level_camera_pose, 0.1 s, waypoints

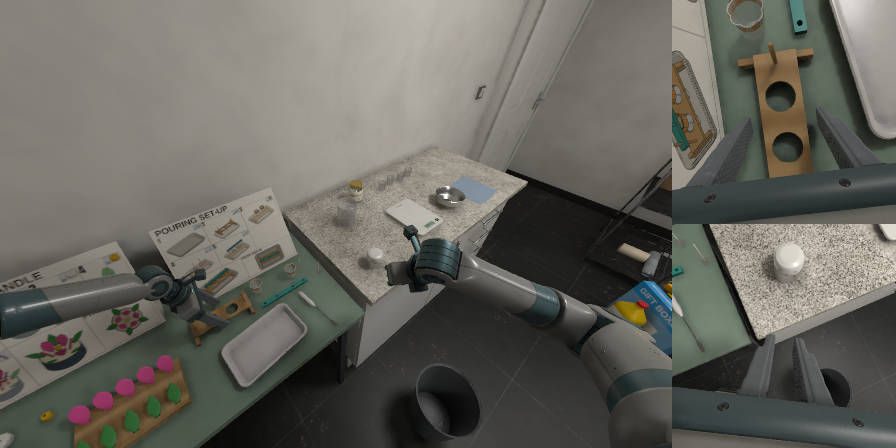R 178 588 417, -6 89 45, 99 1 12, 24. L -385 753 408, 28 94 20, 59 0 -81, 84. Base. Head -6 41. Camera 1637, 0 66 75, 100 0 0
R544647354494589545599501512024 L404688352528594520559500419084 B500500500 E500500

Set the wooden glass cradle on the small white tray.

R545647354494589545599501512024 L404691352528594521560500420084 E500503
